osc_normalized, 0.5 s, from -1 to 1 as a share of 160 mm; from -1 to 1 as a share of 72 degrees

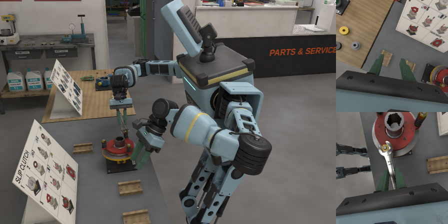R 430 -133 148, 0 36 -93, 100 4 1, 18. L 428 359 254, 51 11 -86, 20 -98 0, 45. Base. Camera 536 1188 855, -23 -87 -44, -97 24 2

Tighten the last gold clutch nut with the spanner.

[-0.084, -0.001, -0.001, -0.001, 0.002, -0.150, 0.99, 0.000, 0.000, 0.000, 0.000, 0.000, 0.000, 0.19, 0.000, 0.000, 0.000]
